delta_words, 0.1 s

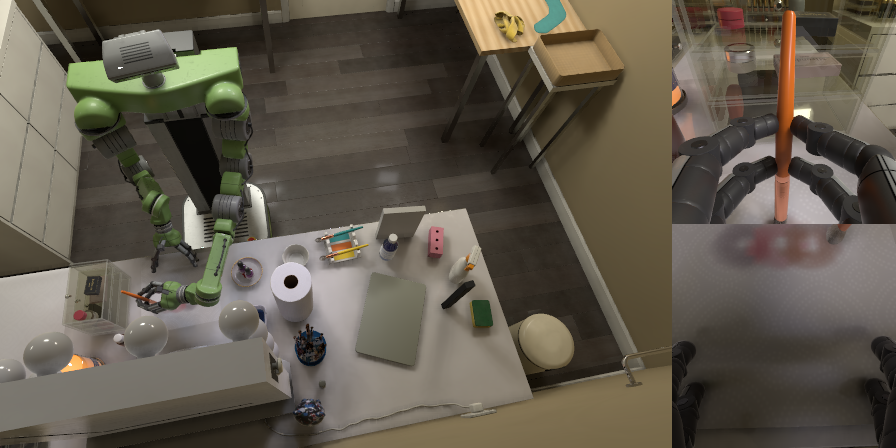R -548 1449 514, 9 82 -57, -99 0 -16, 126, tips 18 -74 147, 18 74 147, -18 74 147, -18 -74 147. L -605 1382 365, -94 34 0, 0 0 100, 6, tips 18 11 146, 18 -11 147, -18 -11 146, -18 10 145. Base. Camera 1472, 3 90 43, 100 -3 0

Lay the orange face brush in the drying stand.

R down 6 tipaway 0t500500500i500500500m500499500r500502501 L right 21 near 15 tipaway 0 close 6t499477487i501532483m501532481r501471483 B500500500
